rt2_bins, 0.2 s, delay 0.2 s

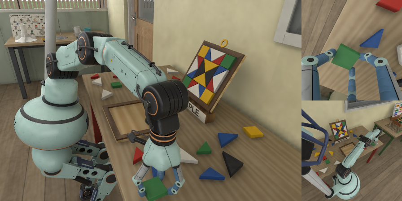R 148 -668 871, 0 0 -100, 100 8 0, 56, tips 0 -51 147, 23 15 148, -25 15 148. Base. Camera -36 -1009 1323, 36 81 -47, 92 -39 2

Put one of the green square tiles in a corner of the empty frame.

0 150 165 131 128 128 126 182 128 128 128 128 128 128 128 128 128 128 128 128
